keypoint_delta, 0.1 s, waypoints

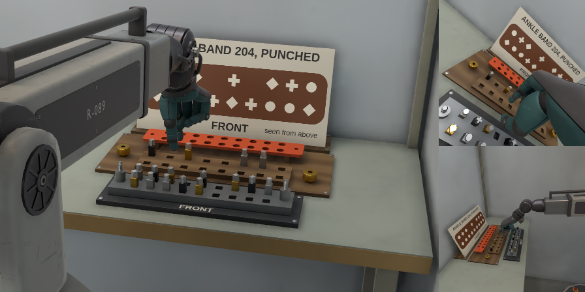R -60 514 1188, 1 100 1, 20 -1 98, 10, tips 15 27 122, 15 68 123, 6 36 86, -8 32 78, -18 32 70. Base. Camera 604, 1 41 91, 100 -3 0

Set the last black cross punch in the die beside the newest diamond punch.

R487500523501500509500499500t500500500i500500500m500500499r500500499l500500500 B500500500
